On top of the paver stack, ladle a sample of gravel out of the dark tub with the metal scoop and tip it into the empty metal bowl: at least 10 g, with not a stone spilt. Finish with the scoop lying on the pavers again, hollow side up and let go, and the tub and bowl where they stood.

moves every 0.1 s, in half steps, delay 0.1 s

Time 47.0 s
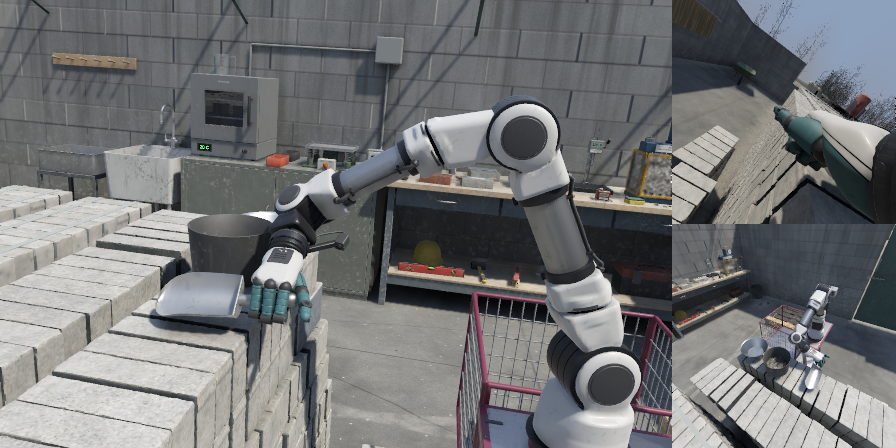C515 R484593435494594466481466408000t565595579i522548572m505545566r488546564e573514459

R503462501r500500497
R502458499i500500496m500501496
R502458499i500500496m500501496r500501497
R503458501m500501496r500501497
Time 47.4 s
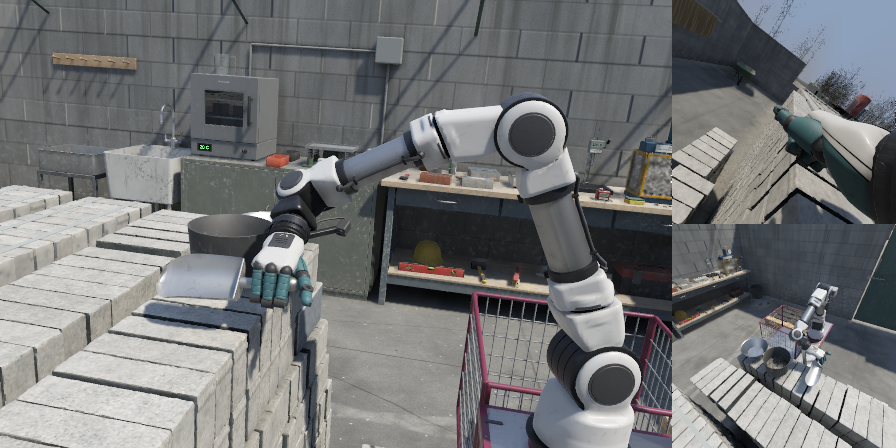C515 R484585435493594467481466408000t566595579i522547571m505544564r488545561e576512459

R503458501i500500496m500501496r500501497
R503456501498500501500m500501496r500501497
R504454500497500497500i500500496m500501496
R510446503492502490500m500501496r500501497
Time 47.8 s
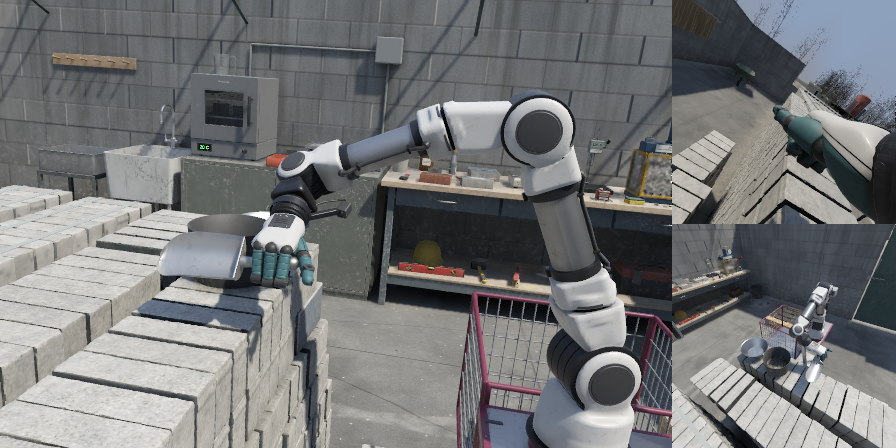C515 R484577435494594466481465408000t566595579i522546569m505543562r488544558e578511459

R513440506489504483500i500500496m500501496
R515432511484506476500m500501496r500501497
R515426516480506469500i501500496m500501496
R512422521476506466500r499501497
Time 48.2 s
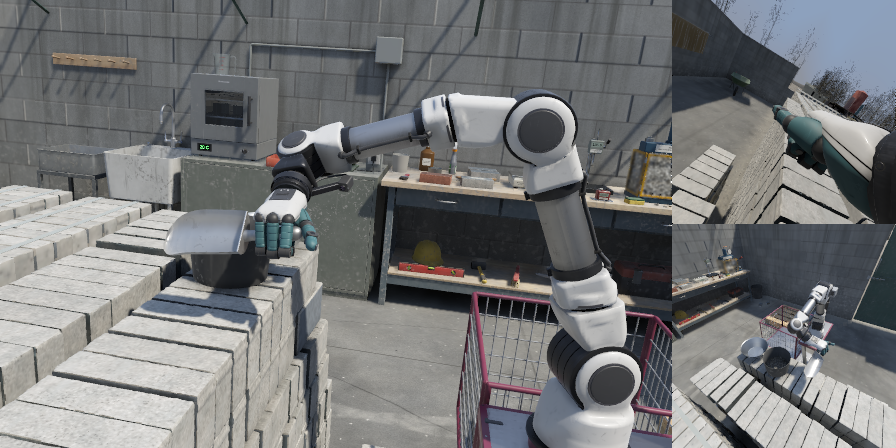C515 R487563436508590456472460413000t567594579i522545567m505542559r488543556e578511461

R507420523476508464500i500500496m500501496
R504420526476508464500r500501497
R500422528476506464500i500500496m500501496
R493424533476506464500r500501497
